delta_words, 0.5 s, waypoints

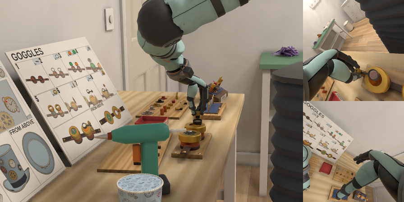R 128 -32 1239, 0 100 0, -81 0 58, 81, tips 13 -10 103, 18 89 104, 3 90 105. L 114 296 1169, -1 100 0, -75 -1 -66, 6, tips 12 -30 104, 20 -50 106, 5 -48 104. Camera 374, -1 22 98, 100 3 0

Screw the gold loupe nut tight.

R right 0 L right 2 away 1 cw 63 close 6t501489496i499507498m500503499
